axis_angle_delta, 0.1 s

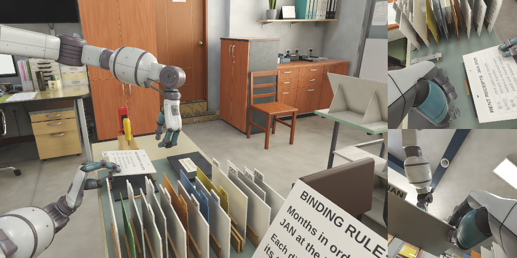R 495 265 889, 95 32 4, -2 -6 100, 0, tips 22 49 153, 34 67 154, 9 68 155. L 637 441 931, -43 29 -86, -47 73 49, 18, tips 21 -39 153, 30 -77 154, 6 -77 155. Base. Camera 751 -590 1351, 2 94 -34, 100 -2 -2

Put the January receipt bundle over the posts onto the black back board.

right position: 0.0 0.0 -0.6; rotation: 0.99 -0.08 -0.08 0.2; gripper: 0.0; thumb: 0.5 2.5 -1.0; index: -0.3 -1.3 -0.6; middle: -0.1 -1.4 -0.8
left position: 0.0 0.0 0.0; thumb: 0.0 0.1 0.0; index: 0.0 0.0 0.0; middle: 0.0 -0.1 0.0
base: 0.0 0.0 0.0
